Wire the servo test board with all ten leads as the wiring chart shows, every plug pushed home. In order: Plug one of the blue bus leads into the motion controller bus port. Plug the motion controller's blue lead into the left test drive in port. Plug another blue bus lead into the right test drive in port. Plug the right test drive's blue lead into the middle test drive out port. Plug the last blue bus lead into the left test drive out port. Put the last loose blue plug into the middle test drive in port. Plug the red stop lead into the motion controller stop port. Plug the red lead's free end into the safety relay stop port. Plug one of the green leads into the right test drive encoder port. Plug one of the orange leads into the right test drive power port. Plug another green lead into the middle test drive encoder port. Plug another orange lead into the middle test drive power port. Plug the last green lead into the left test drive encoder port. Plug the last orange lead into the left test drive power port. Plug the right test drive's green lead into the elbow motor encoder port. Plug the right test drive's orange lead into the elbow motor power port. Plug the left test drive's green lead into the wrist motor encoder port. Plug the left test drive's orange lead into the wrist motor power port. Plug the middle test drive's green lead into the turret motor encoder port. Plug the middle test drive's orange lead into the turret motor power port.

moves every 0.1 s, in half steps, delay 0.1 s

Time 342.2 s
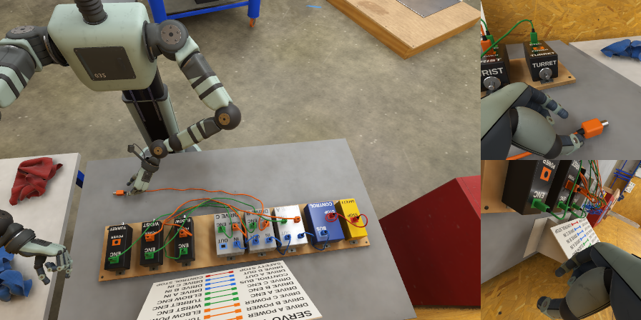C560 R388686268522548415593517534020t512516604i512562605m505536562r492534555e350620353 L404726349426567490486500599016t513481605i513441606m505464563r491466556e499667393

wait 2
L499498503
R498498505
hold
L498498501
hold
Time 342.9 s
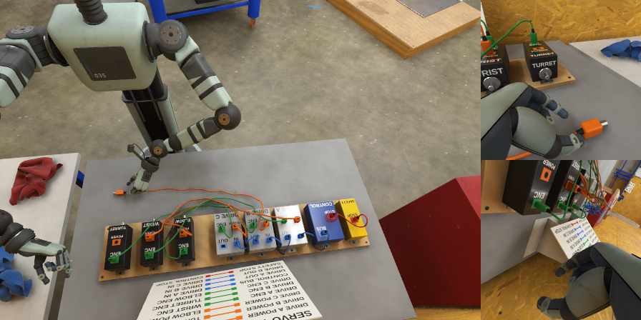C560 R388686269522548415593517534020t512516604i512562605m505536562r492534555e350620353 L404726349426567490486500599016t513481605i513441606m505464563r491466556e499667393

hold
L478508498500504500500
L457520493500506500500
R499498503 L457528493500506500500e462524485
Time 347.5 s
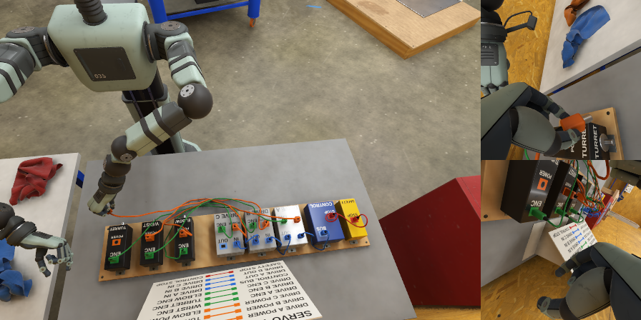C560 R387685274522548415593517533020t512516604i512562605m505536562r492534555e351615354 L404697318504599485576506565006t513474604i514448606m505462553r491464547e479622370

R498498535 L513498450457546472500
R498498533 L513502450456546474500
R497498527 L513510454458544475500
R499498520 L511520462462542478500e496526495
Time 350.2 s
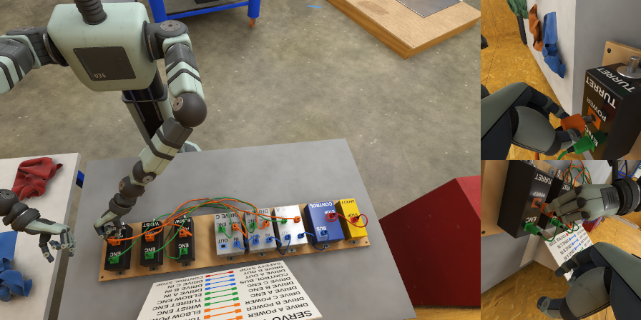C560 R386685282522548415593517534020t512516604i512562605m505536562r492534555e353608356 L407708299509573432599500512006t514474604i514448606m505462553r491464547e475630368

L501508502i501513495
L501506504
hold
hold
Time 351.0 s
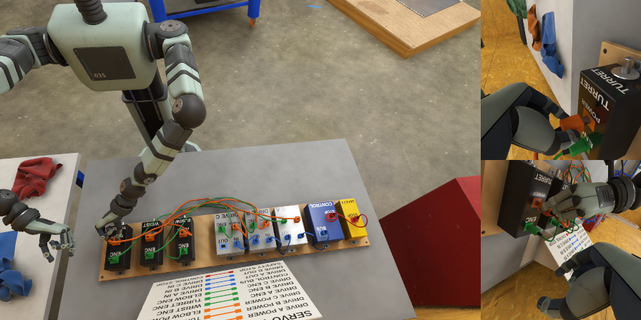C560 R386685282522548415593517534020t512516604i512562605m505536562r492534555e353608356 L407710299508572432599500512006t512474604i513449605m505462553r491464547e474631368

L515522505502500499500t506465481i508535478
R503500501 L514518503i508536478m500500499r500499499
hold
Li508536478
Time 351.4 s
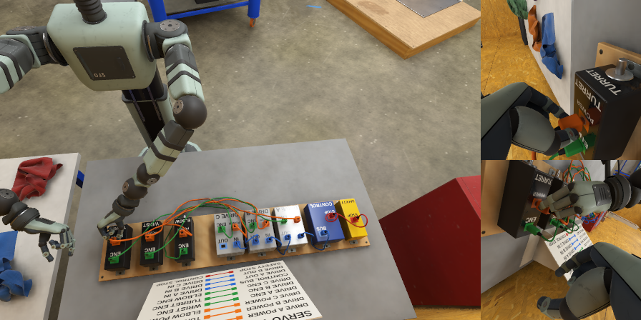C560 R386685282522548415593517534020t512516604i512562605m505536562r492534555e353608356 L408711299507572431599501512004t512472604i513448605m505462553r491464548e475632368

hold
hold
L516520502
L519526504
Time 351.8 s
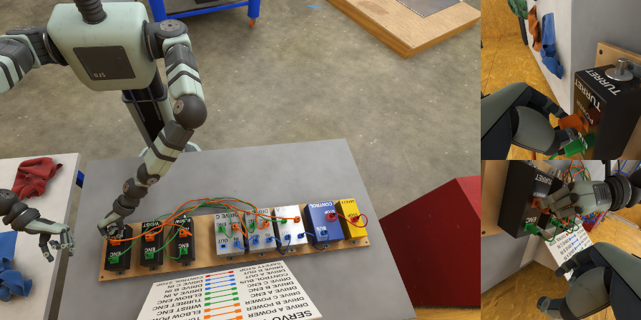C560 R386686282522548415593517534020t512516604i512562605m505536562r492534555e353608356 L408712299507572431599501512004t512471604i513448605m505462553r491464547e475632368

L523530504
L525534503
L525536503
L525538503
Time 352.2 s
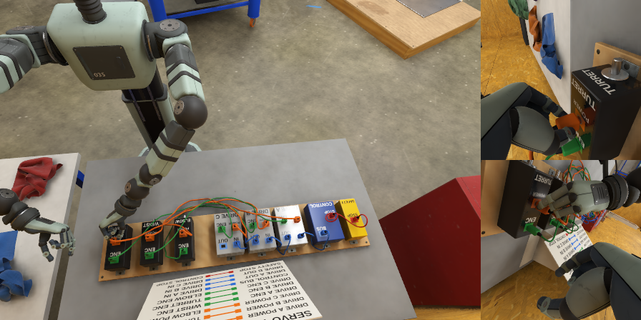C560 R386685282522548415593516534020t512516604i512562605m505536562r492534555e353608356 L409713299506572431599502511002t510468603i512445606m505462552r491464547e475634368

hold
hold
hold
hold
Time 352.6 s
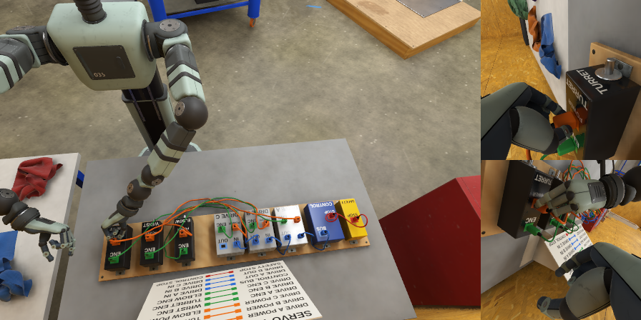C560 R386685282522548415593517534020t512516604i512562605m505536562r492534555e353608356 L410714299506572431599503511000t508464601i512441606m505462552r491464547e475635368

L511518502t504486494i504525493
L504508500t500501500i500501500e496502500
L497498499i500499500e492502497
L493490498
L489486500t501500500i500500499
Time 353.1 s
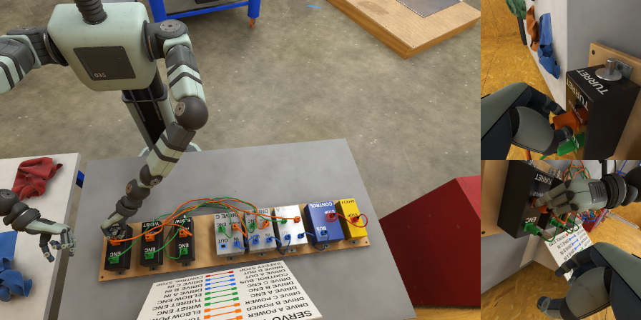C560 R387686282522548415593517534020t512516604i512562605m505536562r492534555e353609356 L409714299508573432599501512003t508466602i512439606m505462552r491464547e475634368

L490486502i500499500
L491488504t499503500i500495500
L493490503t501512501i501494500m500501504r500501504
Lt503515501i501497499m500502506
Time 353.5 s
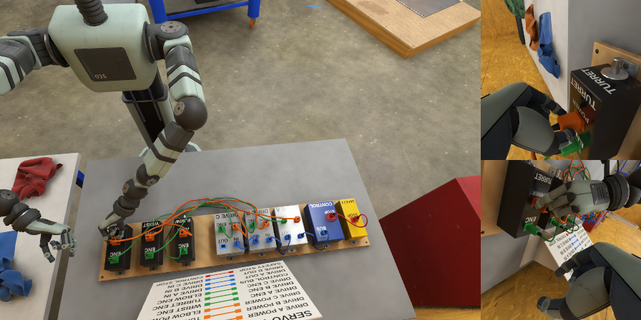C560 R387686282522548415593517534020t512516604i512562605m505536562r492534555e353608356 L408713299509573432599500512008t509471603i512438606m505462552r491464547e474633368

Lt504515501i501501499m500501507r500501504
Lt502506501i500503500m500500505r500501504
Lt501500501m500499504r500501504
Lr500501504
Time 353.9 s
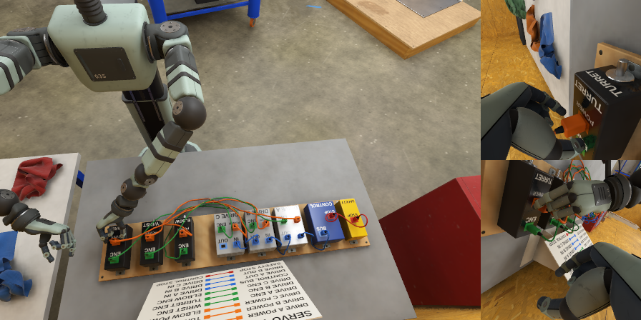C560 R386686282522548415593517534020t512516604i512562605m505536562r492534555e353608356 L407712299508573432599500512023t512486604i513436605m505464559r491465551e474633368

Lm500500502
hold
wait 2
R498472516 L500478522
R495450536 L497456542
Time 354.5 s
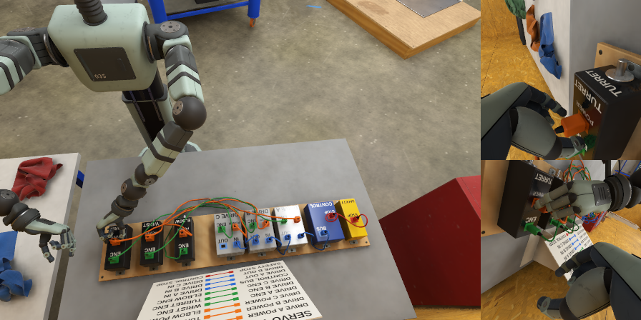C560 R386686282522548415593517534020t512516604i512562605m505536562r492534555e353608356 L407712299508573432599500512020t512483605i513437606m505464562r491466555e474633368

R487450571 L495434553
R479468602e498438529 L498422561
R472488616 L525422565e554442529
R469502619 L556432567503500501500e577450543
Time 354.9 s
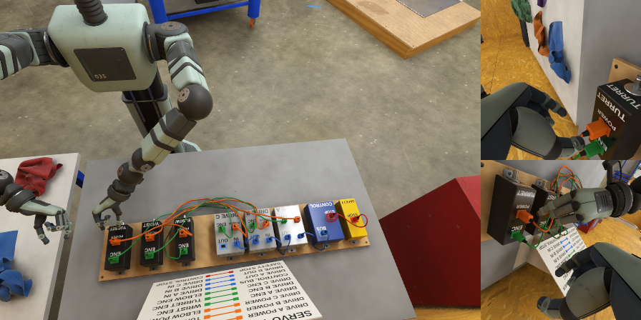C560 R384677295522548415593517533020t512516604i512562605m505536562r492534555e354595362 L407699309508572432599500512020t512483605i513437606m505464562r491466555e480621370

R470510617e462476512 L583448565e591460557
R472510611e442482510 L600462565e596472570
R476508595e433488511 L605468567e599482584
R483504568e445494508 L602470566
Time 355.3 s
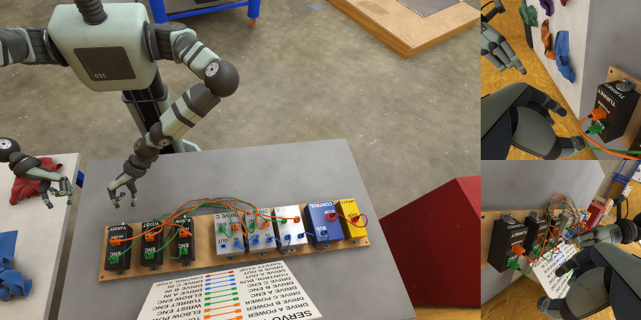C560 R377678320522548415593517533020t512516604i512562605m505536562r492534555e346588365 L423688322508573432599500512020t512483605i513437606m505464562r491466555e499612383

R491504538 L603470563500498500500
L598472559
L579478549501500502500
L556484534
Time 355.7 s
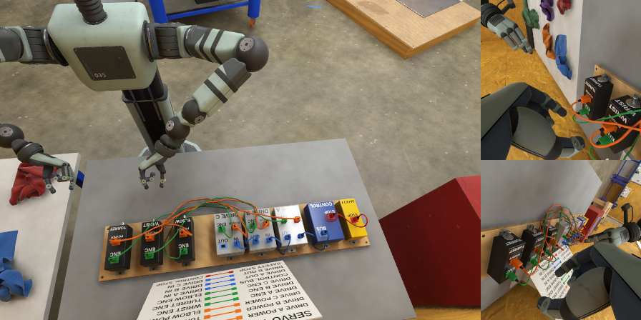C560 R375679329522548415593516534020t512516604i512562605m505536562r492534555e339588366 L445681336509573432599500512020t512483605i513437606m505464562r491466555e518611405

L529490519
R496500501
L498500501
hold
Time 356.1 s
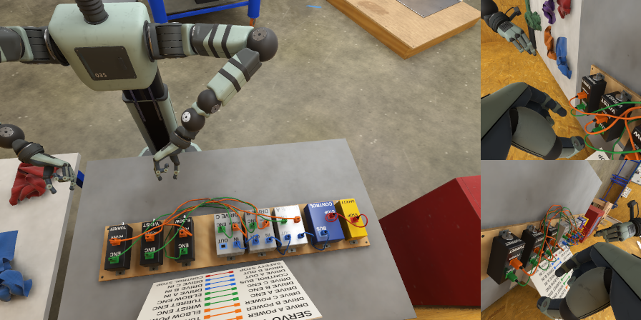C560 R375679329522548415593517534020t512516604i512562605m505536562r492534555e339588366 L453679340508573432599500512020t512483605i513437606m505464562r491466555e523613416

hold
hold
R498498505
hold
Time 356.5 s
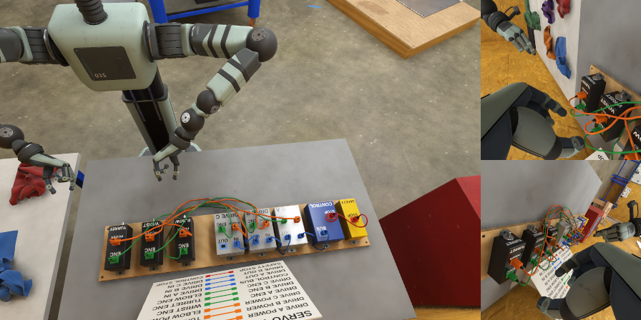C560 R375679329522548415593517534020t512516604i512562605m505536562r492534555e339588366 L453679340508573432599500512020t512483605i513437606m505464562r491466555e523613416

hold
hold
hold
hold
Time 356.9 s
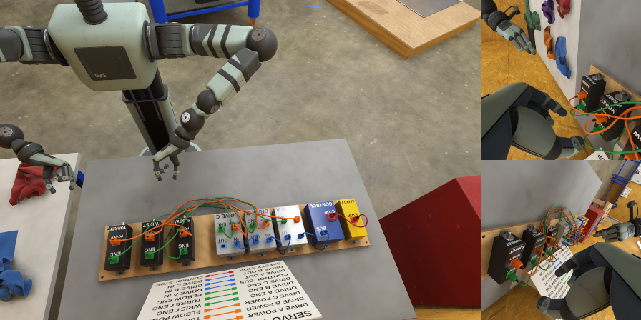C560 R375679329522548415593516534020t512516604i512562605m505536562r492534555e339588366 L453679340508573432599500512020t512483605i513437606m505464562r491466555e523613416

hold
hold
hold
hold
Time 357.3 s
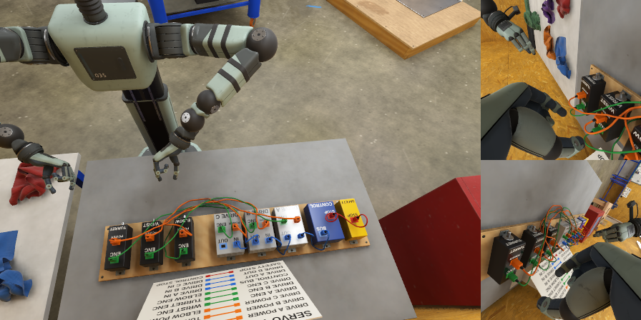C560 R375679329522548415593517534020t512516604i512562605m505536562r492534555e339588366 L453679340508573432599500512020t512483605i513437606m505464562r491466555e523613416

hold
hold
hold
hold
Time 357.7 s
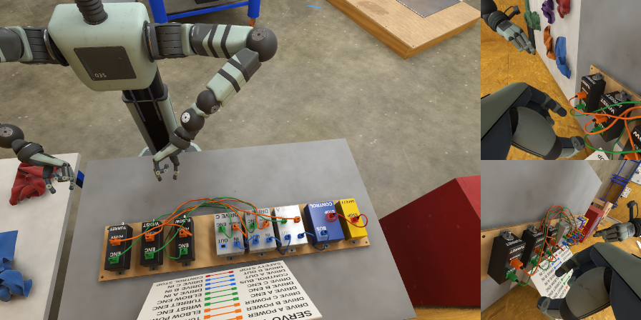C560 R375679329522548415593516534020t512516604i512562605m505536562r492534555e339588366 L453679340508573432599500512020t512483605i513437606m505464562r491466555e523613416

done
